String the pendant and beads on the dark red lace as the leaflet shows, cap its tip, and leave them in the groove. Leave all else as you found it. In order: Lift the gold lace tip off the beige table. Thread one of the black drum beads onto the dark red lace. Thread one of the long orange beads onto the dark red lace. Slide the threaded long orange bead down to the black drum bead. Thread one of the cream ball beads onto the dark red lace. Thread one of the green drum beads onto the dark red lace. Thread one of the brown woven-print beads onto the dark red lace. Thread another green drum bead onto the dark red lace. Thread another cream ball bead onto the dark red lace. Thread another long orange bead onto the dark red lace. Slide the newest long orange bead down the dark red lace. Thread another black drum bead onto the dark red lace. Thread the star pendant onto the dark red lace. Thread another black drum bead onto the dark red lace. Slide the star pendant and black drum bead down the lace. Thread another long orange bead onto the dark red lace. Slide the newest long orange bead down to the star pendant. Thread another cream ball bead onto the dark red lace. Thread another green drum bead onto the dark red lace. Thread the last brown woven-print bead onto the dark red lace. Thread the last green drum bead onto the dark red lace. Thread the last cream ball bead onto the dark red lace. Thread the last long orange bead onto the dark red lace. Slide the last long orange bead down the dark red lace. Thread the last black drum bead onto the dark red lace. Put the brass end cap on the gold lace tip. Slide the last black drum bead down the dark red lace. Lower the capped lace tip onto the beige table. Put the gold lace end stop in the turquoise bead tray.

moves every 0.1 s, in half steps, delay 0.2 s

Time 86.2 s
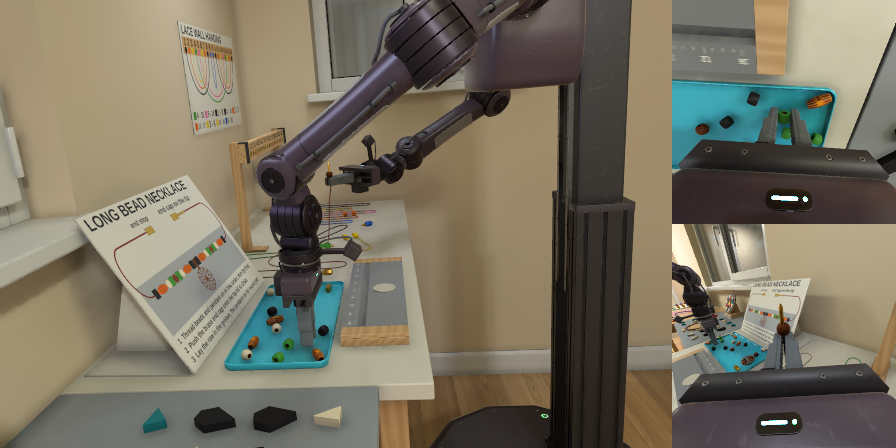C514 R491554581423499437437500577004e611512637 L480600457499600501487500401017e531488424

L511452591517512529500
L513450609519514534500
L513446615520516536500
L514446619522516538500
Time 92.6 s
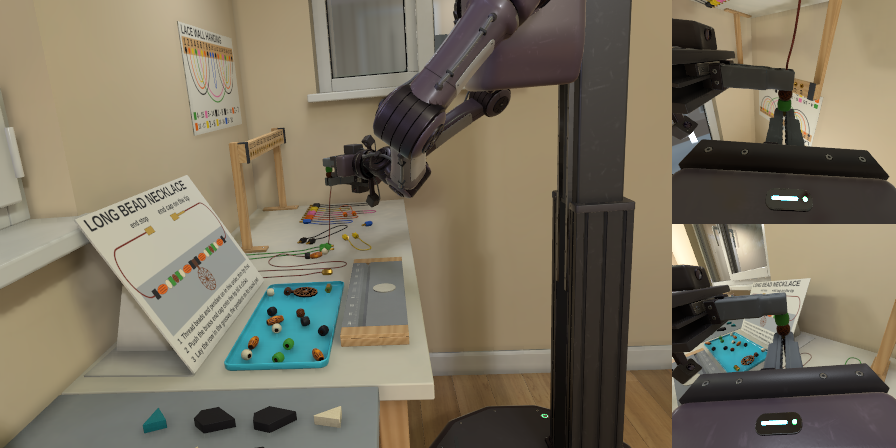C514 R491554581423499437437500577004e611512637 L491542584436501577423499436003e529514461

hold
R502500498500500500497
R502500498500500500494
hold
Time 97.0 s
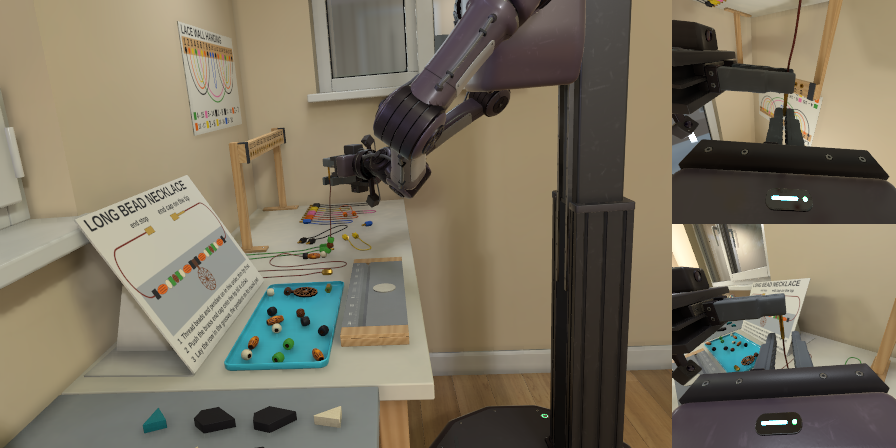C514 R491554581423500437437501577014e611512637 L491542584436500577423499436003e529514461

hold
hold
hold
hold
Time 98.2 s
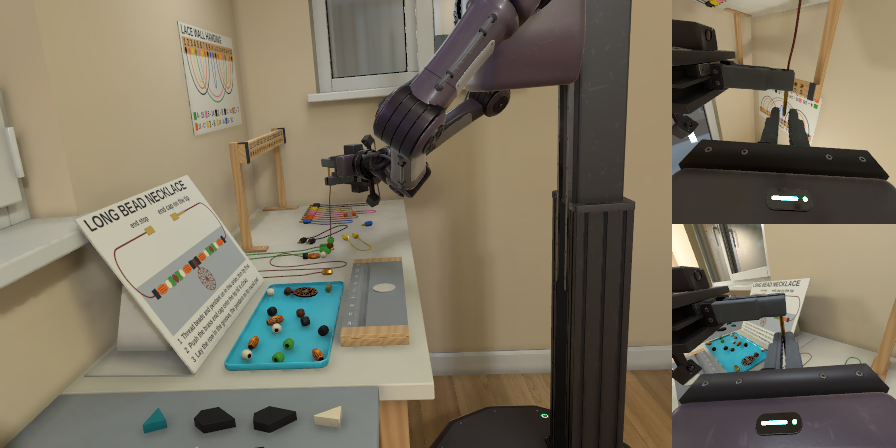C514 R491554582423500437437501577004e611512638 L491542584436501577423500436012e529514461

L522506460487504495500e490476459
L522514440479508492500e486460437
L502532419471510489500e486442417
L479548406462512486500e487424409
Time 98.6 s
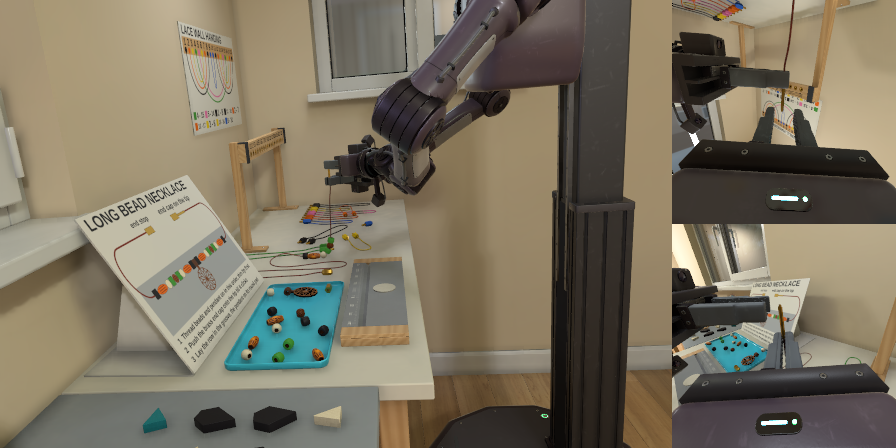C514 R491554582423499437437501577004e611512638 L495544578439508579421497439026e528512456

L467558393458514482500e493414410
L465562385454516480500e500410418
R508496499 L464564381452516481500e502414436
R516492498 L464564379452516481500e502426456
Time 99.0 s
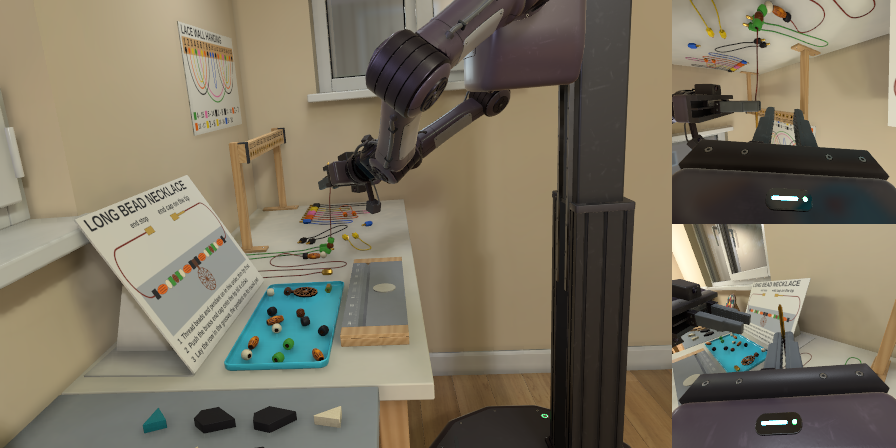C514 R491554581423500437437501577004e611512637 L490555556449538577415490449026e526497436

R520490496 L464564377452516481500e499440472
R518490496 L464562375452516481500e493448487
R512492497 L464562375452516479500e484460504
R504496500 L462560373452516479500e476468518
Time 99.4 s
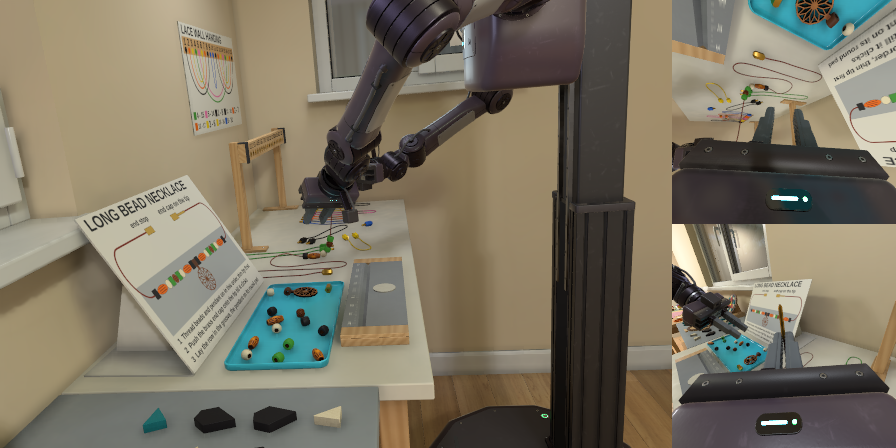C514 R494553581423500437437501577004e613511638 L482569529465570563408486464026e526481425

L462560373450516481500e467472531
L464558375450516481500
L466552381454514482500
L467546389458514484500
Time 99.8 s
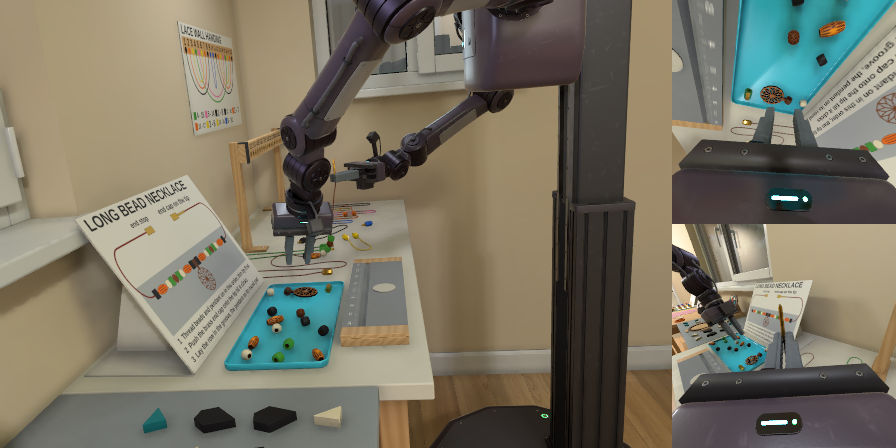C514 R494552581423500437437501577004e614510638 L473583501483592536403490480026e522473428

L475538408464512485500
L481528429473508489500
L485520449479506494500
L491514465485504495500
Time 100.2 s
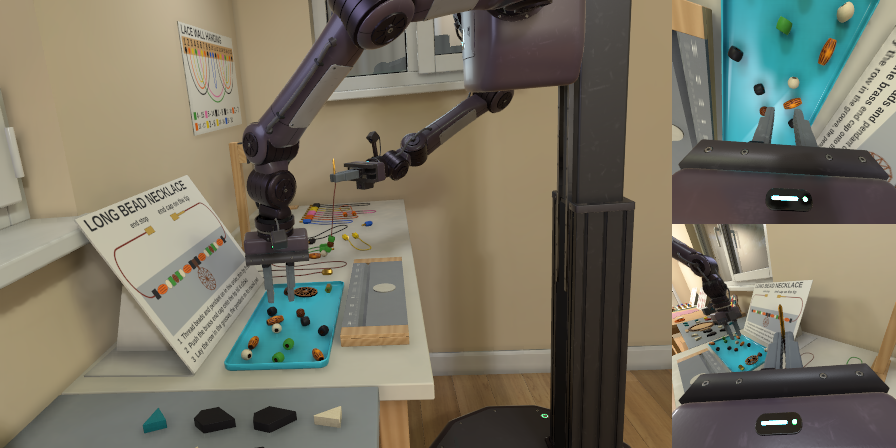C514 R494552581423500437437501577004e614510639 L467592479497600509400497491026e515473438

L496506482492502497500
hold
hold
hold
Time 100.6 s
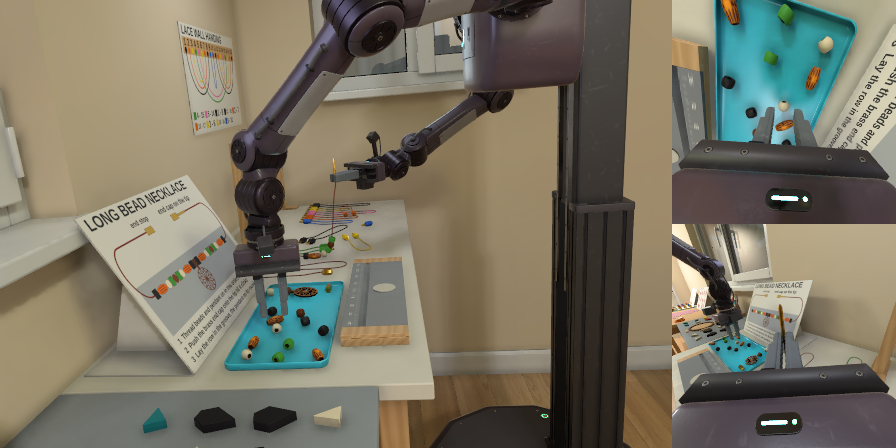C514 R495552581423500437437501577004e614510639 L465595473500600500400500494026e513475444

hold
hold
R502500502
L502498502
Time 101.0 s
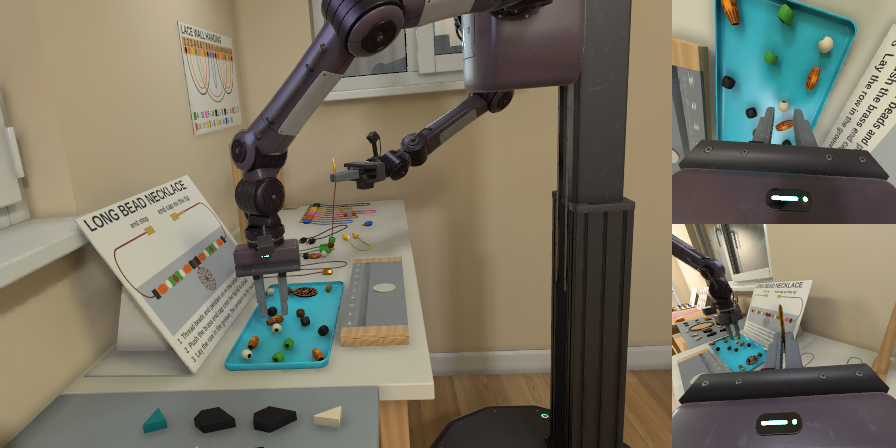C514 R495552581423500437437501577004e614510639 L465595473500600500400500494026e513475444

hold
hold
hold
hold
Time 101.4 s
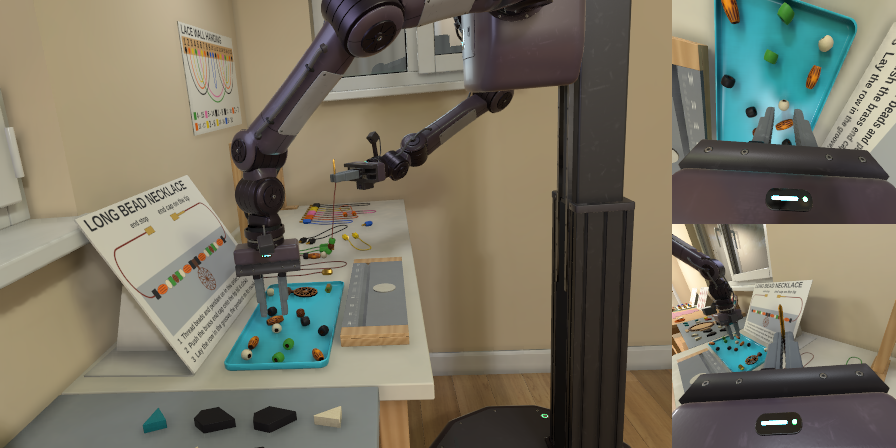C514 R495553581423500437437501577004e614510639 L465595473500600500400500494026e513475444

hold
hold
L504508498
L504518498
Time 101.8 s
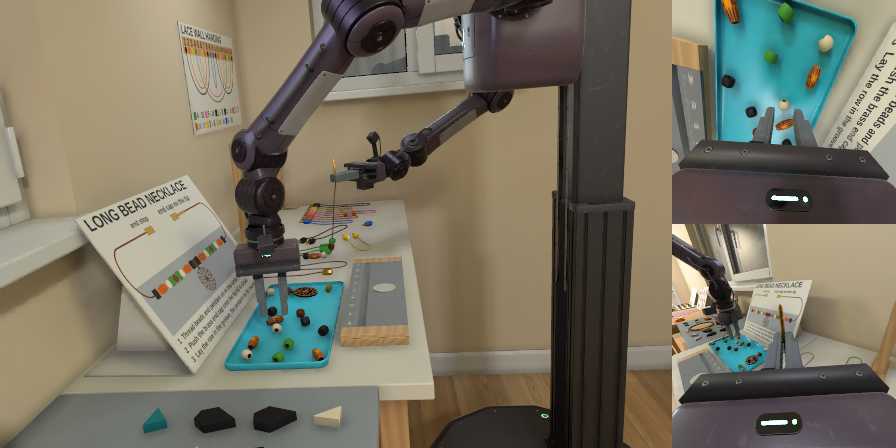C514 R495553581423500437437501577004e614510639 L465595473500600500400500494026e513475444

L504528498
L504532498
L504528500
L502520500
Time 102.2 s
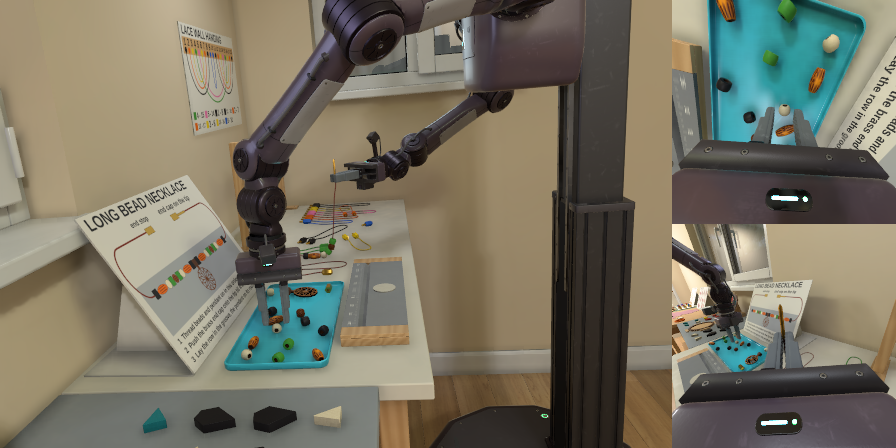C514 R495553581423500437437501577004e614510639 L465600473500600500400500494026e513478445

L502510500
L504502500500500502483
L502498500
hold
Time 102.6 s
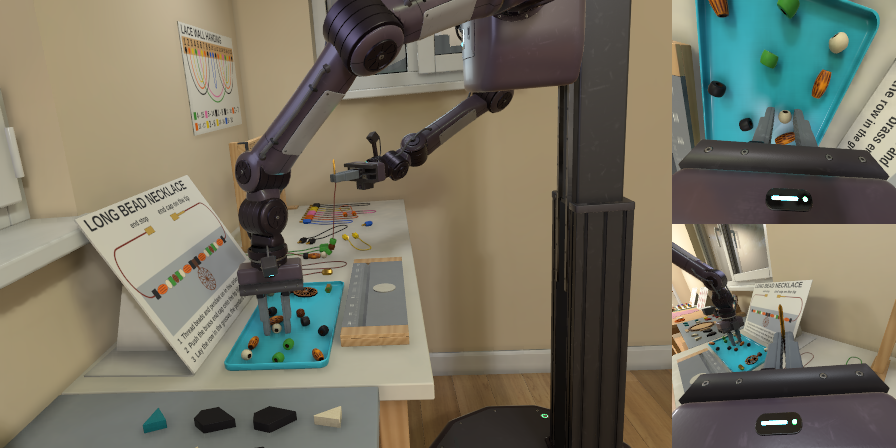C514 R495553581423500437437501577004e614510639 L465604473500600500400500494026e513481448

hold
hold
hold
hold
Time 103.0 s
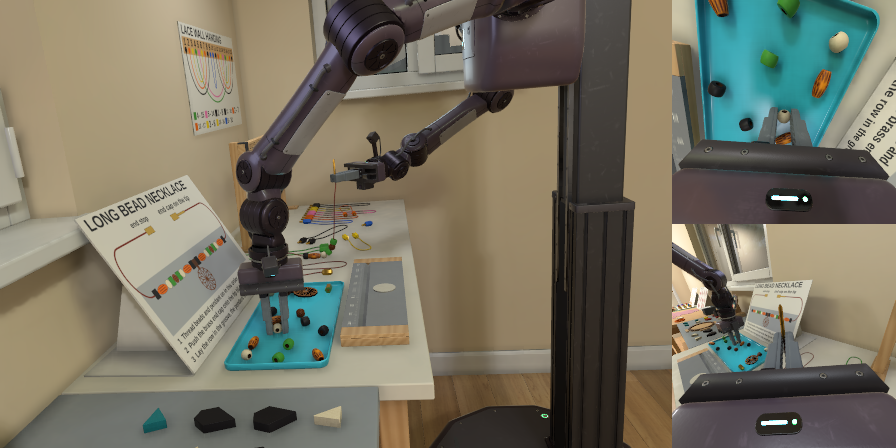C514 R495553581423500437437501577004e614510639 L465604473500600500400500494017e513481447

L502488498
L504474502
L508458515506498501500
L513446535513496505500
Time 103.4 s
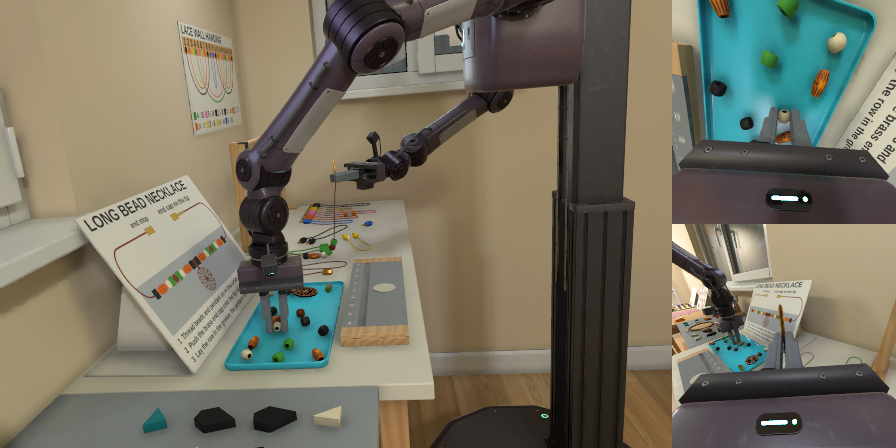C514 R495553581423500437437501577004e614510639 L465602473499600500400499494016e513480447

L524442564525492510500
L533444593535488513500
L538444607540486514500
L539440615544486516500
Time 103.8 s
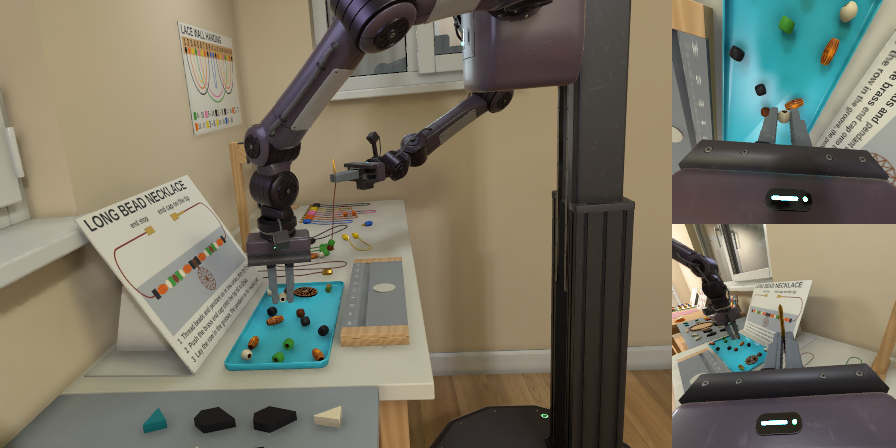C514 R495553581423500436436501577004e614510639 L469591484494599514401495489016e516474437

L539438617546486518500e534508460
L539436617544486518500e527508471
L539436615544486518500e524520480
L539436613546486518500e519528488
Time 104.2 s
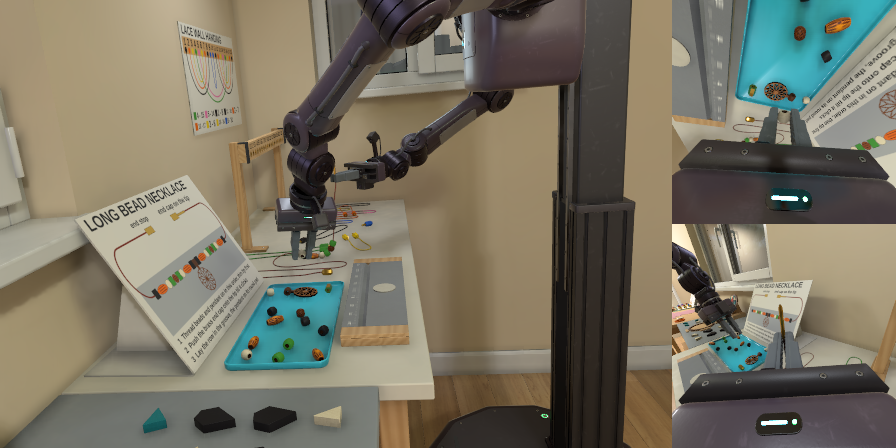C514 R495552581423500437437501577004e614510639 L477577509479588543404489475016e524475426

L539434615546486518500
L541432613544486518500
L541432613544486520500
L541432611544486520500e492562543
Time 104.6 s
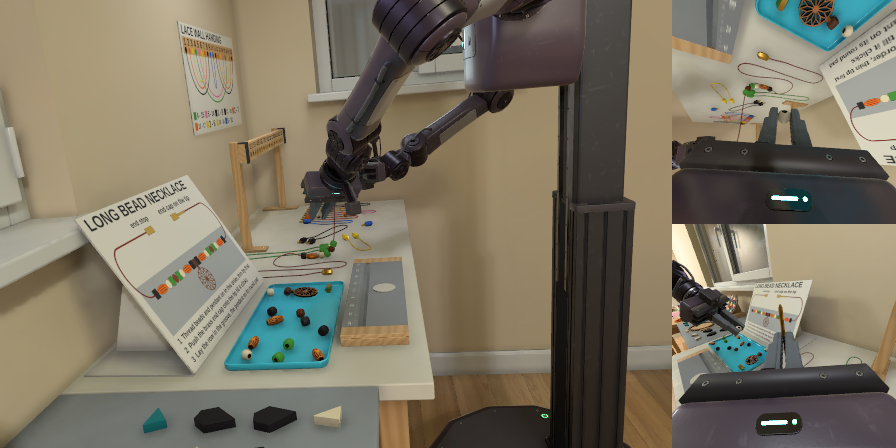C514 R495553581423500437437501577004e614510639 L486563535463565566409487461016e528480423

L541432609544486518500e490570559
L541434609544486518500e493582577
L538438603542486518500e499588591
L531444595540488518500e505582598
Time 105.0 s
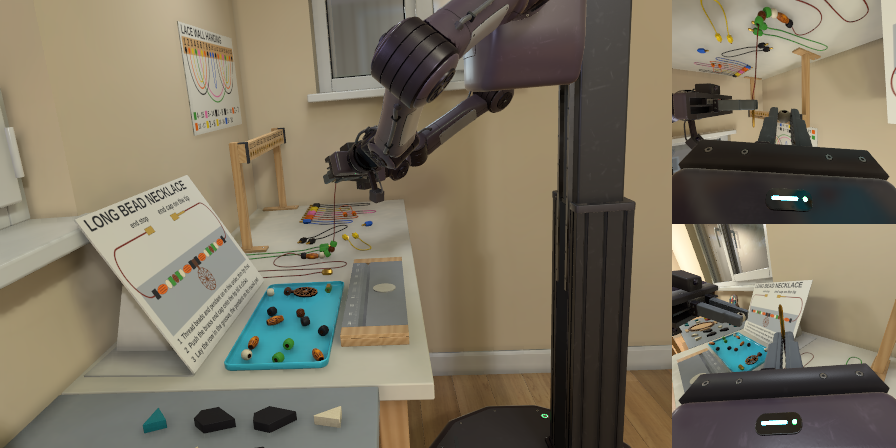C514 R495553581423500437437501577004e614510639 L495547559448535578415491447016e527493432

L512462579534490515500e509566592
L492480561525492512500e510546577
L484492542517494508500
L486498523511496505500
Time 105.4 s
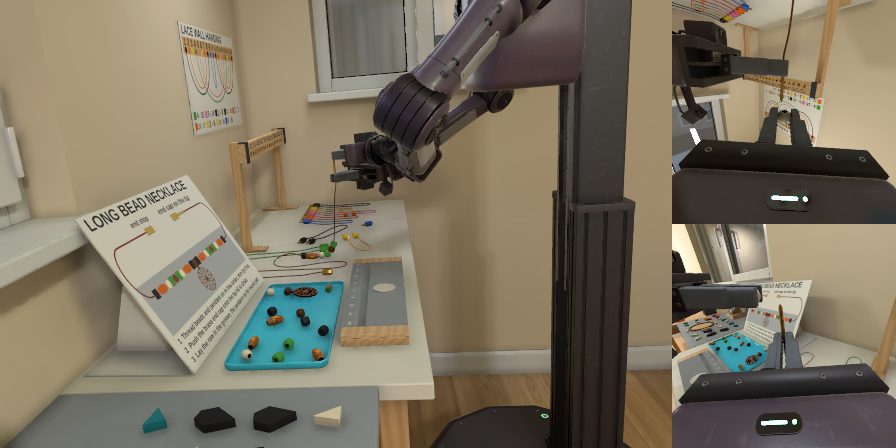C514 R495553581423500437437501577004e614510639 L498537579439507579421498439016e528510451

L495498509
L500498500
hold
hold
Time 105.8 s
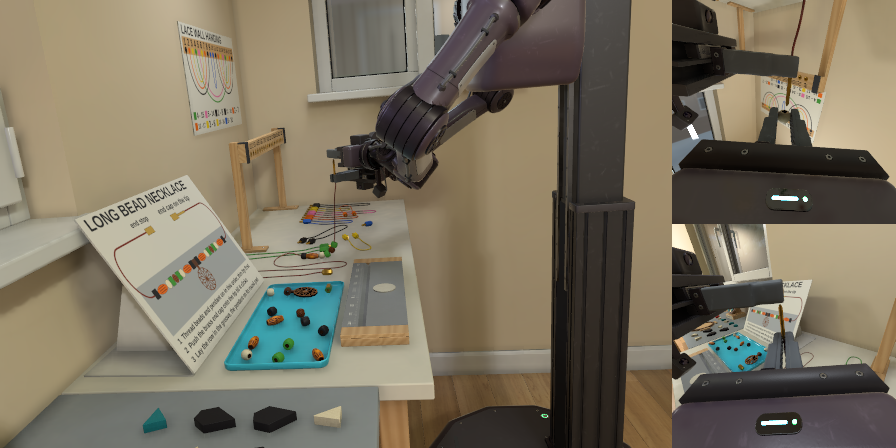C514 R495553581423500437437501577004e614510638 L496537584436500577423500436016e529515459

hold
R502498498
hold
L502500496
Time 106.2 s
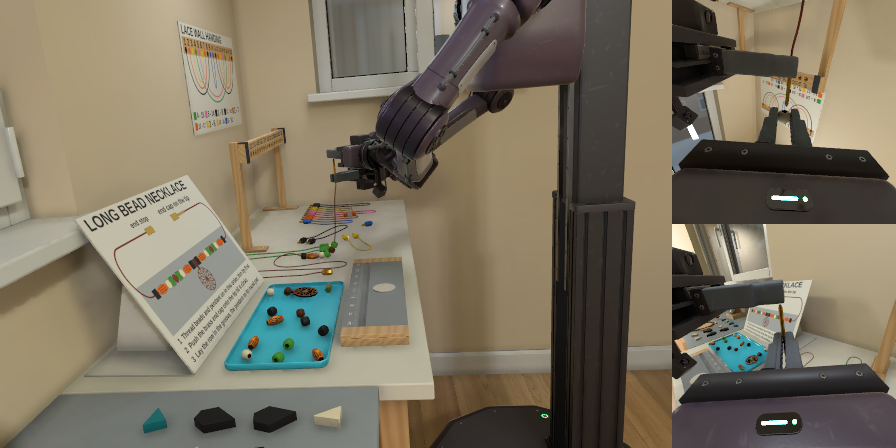C514 R495553581423500437437501577004e614510638 L496537584437500577423500437016e529515459

hold
hold
hold
hold
